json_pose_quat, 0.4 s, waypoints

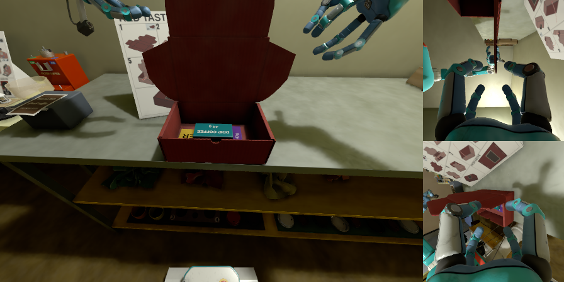R 515 -224 222, 11 70 -71, -78 -38 -50, 60, tips 0 -37 123, 36 0 123, 0 36 123, -36 0 123. L 525 129 290, -3 -95 -31, 71 20 -67, 53, tips 0 33 123, 33 0 124, 0 -33 124, -33 0 123. Base. Head 0 43. Camera 160 0 269, 73 0 -68, 0 -100 0
{"right": {"position": [0.515, -0.224, 0.222], "rotation": [0.365, -0.821, 0.423, 0.120], "gripper": 0.060, "thumb": [0.000, -0.037, 0.123], "index": [0.036, 0.000, 0.123], "middle": [0.000, 0.036, 0.123], "ring": [-0.036, 0.000, 0.123]}, "left": {"position": [0.525, 0.129, 0.290], "rotation": [0.216, 0.319, 0.745, -0.545], "gripper": 0.053, "thumb": [0.000, 0.033, 0.123], "index": [0.033, 0.000, 0.124], "middle": [0.000, -0.033, 0.124], "ring": [-0.033, 0.000, 0.123]}, "base": [0.000, 0.000, 0.000], "head": [-0.001, 0.750]}

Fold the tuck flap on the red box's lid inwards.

{"right": {"position": [0.515, -0.225, 0.222], "thumb": [0.000, -0.036, 0.124], "index": [0.037, 0.000, 0.123], "middle": [0.000, 0.037, 0.124], "ring": [-0.036, 0.000, 0.124]}, "left": {"position": [0.525, 0.122, 0.288], "rotation": [0.218, 0.319, 0.745, -0.543], "gripper": 0.042, "thumb": [0.000, 0.024, 0.123], "index": [0.024, 0.000, 0.124], "middle": [0.000, -0.023, 0.124], "ring": [-0.024, 0.000, 0.123]}}
